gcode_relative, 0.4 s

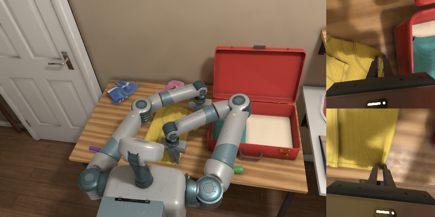R 373 -55 774, 0 0 -100, -13 -99 0, 18. L 672 -175 774, 0 -1 -100, -14 -99 1, 15. Base. Camera -439 -251 2050, 67 18 -72, 14 -98 -11

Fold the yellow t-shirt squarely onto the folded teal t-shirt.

T1 G91 G1 X1.1 Y5.9 Z0.1 A-0.2 B0.3 C0.0 S8.4
T2 G91 G1 X0.4 Y5.1 Z0.1 A0.3 B0.3 C-0.1 S7.5
